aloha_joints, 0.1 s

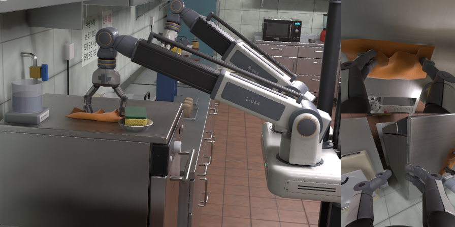R joints 17 121 149 25 -115 -90, 559 -226 1284, 17 34 -92, 6 93 36, 28, tips 0 -23 146, 12 22 147, -12 22 147. L joints -1 109 253 0 -108 0, 690 155 1189, 1 0 -100, -100 2 -1, 93, tips 0 56 145, 12 -54 147, -12 -54 146. Torso joints 704. Camera 293 1806 1632, 11 -96 -25, -99 -12 4
[-0.025, 1.905, 0.253, -0.004, -1.893, 0.005, 0.74, 0.000, 0.056, 0.145, 0.012, -0.054, 0.147, -0.012, -0.054, 0.146, 0.292, 2.118, 0.149, 0.433, -2.006, -1.562, 0.22, 0.000, -0.023, 0.146, 0.012, 0.022, 0.147, -0.012, 0.022, 0.147, 0.704]

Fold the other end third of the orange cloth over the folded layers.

[-0.024, 1.902, 0.258, 0.001, -1.879, -0.012, 0.93, 0.000, 0.072, 0.143, 0.012, -0.064, 0.147, -0.012, -0.063, 0.146, 0.292, 2.118, 0.149, 0.433, -2.006, -1.562, 0.22, 0.000, -0.024, 0.146, 0.012, 0.021, 0.147, -0.012, 0.022, 0.147, 0.704]
